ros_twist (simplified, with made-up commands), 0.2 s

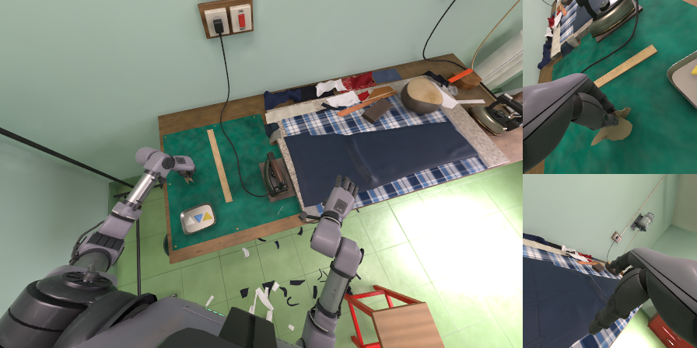R 466 -183 245, 53 -12 -84, 81 -22 55, 96, tips 15 -12 123, 26 105 124, 5 106 125, -16 106 122, -40 102 103. L 386 450 88, -16 17 -97, -68 70 24, 0, tips 15 -38 126, 21 -51 126, 5 -51 126, -11 -47 121, -28 -48 109. Base. Camera 213 18 883, 34 11 -93, 32 -95 0

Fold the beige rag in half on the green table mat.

right_twist: {linear: {x: 0.000, y: 0.000, z: 0.000}, angular: {x: 0.00, y: 0.00, z: 0.00}}
right_gripper: {position: 0.096}
right_thumb: {thumb_x: 0.000, thumb_y: 0.000, thumb_z: 0.000}
right_index: {index_x: 0.000, index_y: 0.000, index_z: 0.000}
right_middle: {middle_x: 0.000, middle_y: 0.000, middle_z: 0.000}
right_ring: {ring_x: 0.000, ring_y: 0.000, ring_z: 0.000}
right_little: {little_x: 0.000, little_y: 0.000, little_z: 0.000}
left_twist: {linear: {x: -0.042, y: 0.066, z: 0.023}, angular: {x: 0.19, y: 0.19, z: -0.12}}
left_gripper: {position: 0.000}
left_thumb: {thumb_x: 0.000, thumb_y: 0.000, thumb_z: 0.000}
left_index: {index_x: 0.000, index_y: 0.000, index_z: 0.000}
left_middle: {middle_x: 0.000, middle_y: 0.000, middle_z: 0.000}
left_ring: {ring_x: 0.000, ring_y: 0.000, ring_z: 0.000}
left_little: {little_x: 0.000, little_y: 0.000, little_z: 0.000}
cmd_vel: {linear: {x: 0.000, y: 0.000}, angular: {z: 0.00}}
